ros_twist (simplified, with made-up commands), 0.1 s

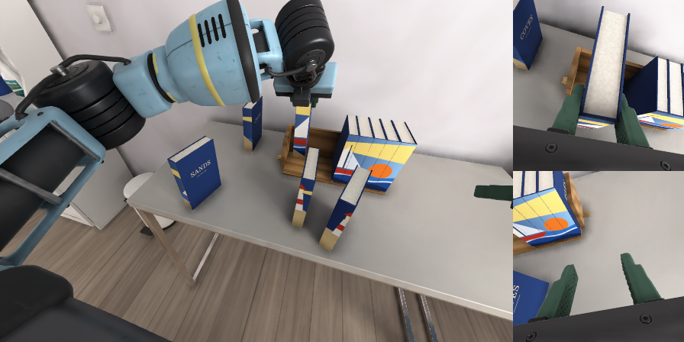R 523 -302 226, 73 -1 -68, -2 -100 0, 52. L 687 49 274, 71 -4 -70, 1 -100 7, 34. Base. Head 17 42. Camera 211 25 465, 71 22 -67, 30 -96 0

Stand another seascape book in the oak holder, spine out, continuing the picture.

right_twist: {linear: {x: 0.000, y: 0.000, z: 0.000}, angular: {x: 0.00, y: 0.00, z: 0.00}}
right_gripper: {position: 0.052}
left_twist: {linear: {x: 0.069, y: -0.156, z: -0.160}, angular: {x: 0.00, y: 0.00, z: 0.00}}
left_gripper: {position: 0.023}
cmd_vel: {linear: {x: 0.000, y: 0.000}, angular: {z: 0.00}}
head: {pan: 0.00, tilt: 0.00}
